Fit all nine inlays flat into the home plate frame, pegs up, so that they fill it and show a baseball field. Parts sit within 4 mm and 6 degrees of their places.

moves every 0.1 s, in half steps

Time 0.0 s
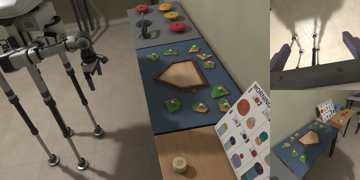C541 R425678475500600500483500401110e335632471

hold
B503500500
B512499500
B524497500
B537495500
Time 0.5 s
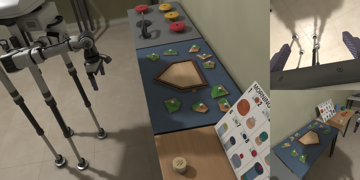C541 R431678473500600500483500401110e339632470

B547494500
B555493499
B561493499
B564493499
B565493500
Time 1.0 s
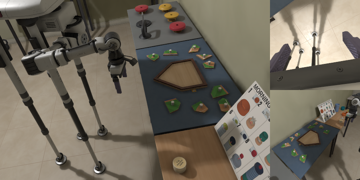C541 R458678465500600500483500401110e368632461

B564492500
B560492500
B554493499
B546495499
B536496500
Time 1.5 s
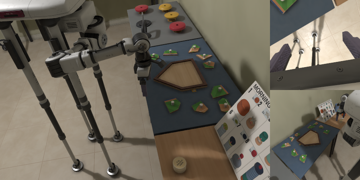C541 R489678455500600500483500401110e397632452

B525497500
B512499500
hold
hold
hold
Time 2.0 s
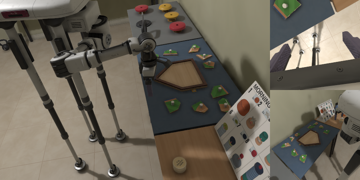C541 R493678454500600500483500401110e404632451

hold
hold
hold
hold
hold
R502508501500500500460
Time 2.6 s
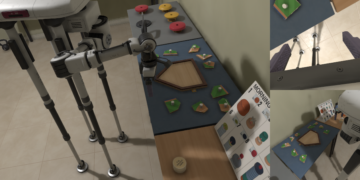C541 R494678454500600500483500401110e404632451

R503516503500498500460
R509528511500490500460
R519538519500482500500
R530550530500474500460
R539558537500466500460e540524487
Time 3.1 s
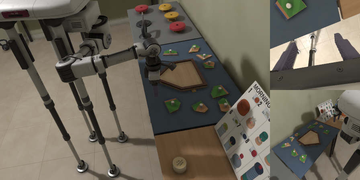C541 R499688459500600500498500400071e408637449

R543566543500462500460
R545568545500462500470
R545570545500462500500
R543570543501460498500
R543566543501460498500e556534496
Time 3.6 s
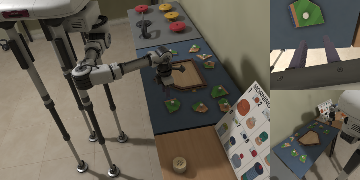C541 R511707471500600500534500406034e422647446

R541560542500462500500
R535552536500470500500
R527546527501478498500
R516532515501486498500
R506520506500494500500
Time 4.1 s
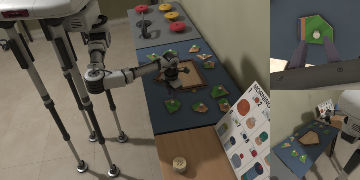C541 R518719478500600500554500416034e433654446

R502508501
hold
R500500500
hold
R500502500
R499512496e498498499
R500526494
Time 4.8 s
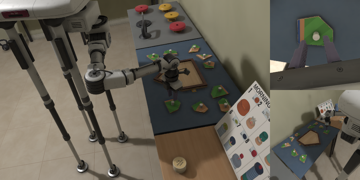C541 R518721478500600500554500416034e433654446

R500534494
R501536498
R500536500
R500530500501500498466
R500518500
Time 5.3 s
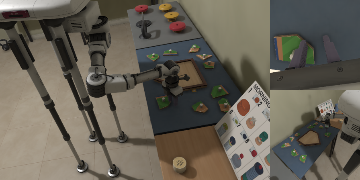C541 R518730477500600500554500416034e433659446

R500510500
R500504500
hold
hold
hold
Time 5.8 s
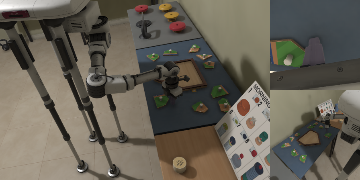C541 R518731477500600500554500416000e433660446

hold
hold
R497486501500498500534
R495472503500496500500
R484458512500490500500
R470454522499482502500e484464497
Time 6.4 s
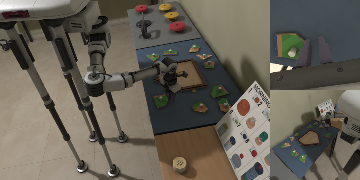C541 R516726478501600500557500418016e432657446

R455464532499472502500
R444480539500466500500
R449496537500470500500
R460504529500476500500
R476508518500484500500
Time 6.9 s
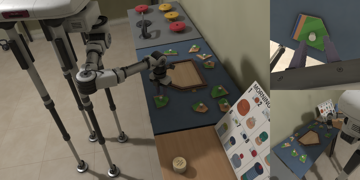C541 R504721488500600500577499436034e424653445

R489508507
R497506503502498501500
hold
hold
hold
R501514498
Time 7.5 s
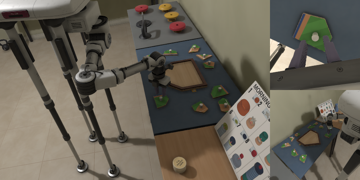C541 R503722488500600500578500438034e423654446

R501530498499500502500
R501538498
R500536500500500500466
R502526501
R500514500
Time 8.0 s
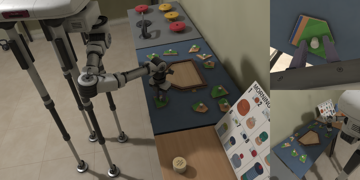C541 R503730488500600500578500438025e424659446

R500504500
hold
hold
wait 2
R503486505500502500500e506488500
R507470513500508500500e513478498
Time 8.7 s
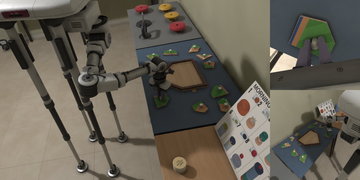C541 R503729489500600500577500437015e424658446

R520450531498520499500e538478499
R532442554499532502500e563484501
R544446574500544500500e588488506
R551462587500554500500e605498514
R555480594500558500500e613500520
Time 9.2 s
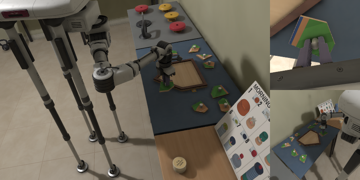C541 R514716506500600499549500413015e442654447

R555494594500558500500
R555500594500558500500
R557498593501558498500
R555500592501558498500e601508552
R555500594502558501500e595504557
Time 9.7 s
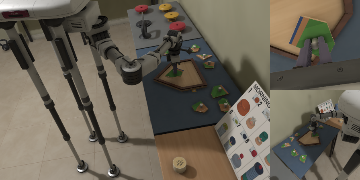C541 R529716531500600499497499400015e472656457

R555500594502558501500
R555500594501558498500
R555506592501558498500
R554512590501556498500e571508574
R549522580501550498500e560510571
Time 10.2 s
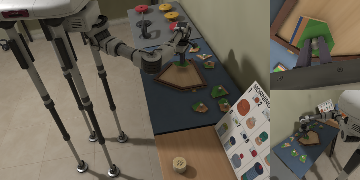C541 R542718554499600500452500412015e495659476

R540528567501540498500e544516560
R525526541500526500500e527514540
R511520518500514500500
R505510504
R502502501
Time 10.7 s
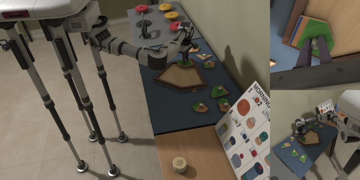C541 R548724564500600500434500425015e502662486

hold
hold
R497502501
R495504503
R496506501
R498508499
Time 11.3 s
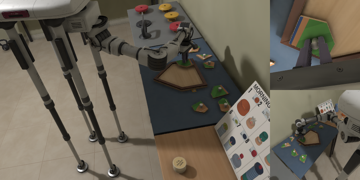C541 R548725564500600500434500425015e502662486

R500510500
R501512503
R503510505
R503508503
R501504503
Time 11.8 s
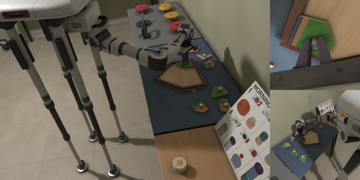C541 R548727565500600500434500425015e502664486

R499502502
hold
hold
R499500502500500500519
hold
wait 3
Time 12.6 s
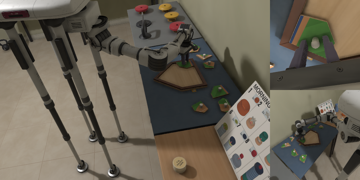C541 R548727565500600499434500425034e502664487

hold
hold
hold
R501490498
R500478500
R503468505500498500500
